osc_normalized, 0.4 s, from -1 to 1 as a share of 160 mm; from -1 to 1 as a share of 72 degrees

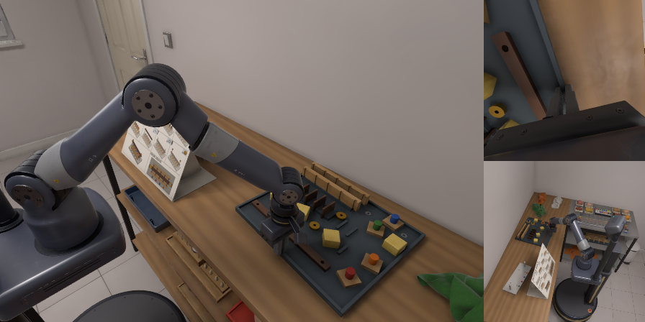R 465 -391 21, 0 0 -100, -99 11 0, 8. Base. Camera 64 -682 649, 55 61 -57, 74 -67 0

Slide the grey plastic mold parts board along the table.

[-0.252, 0.000, 0.000, 0.000, 0.000, 0.000, 0.99, 0.000, 0.000, 0.000]
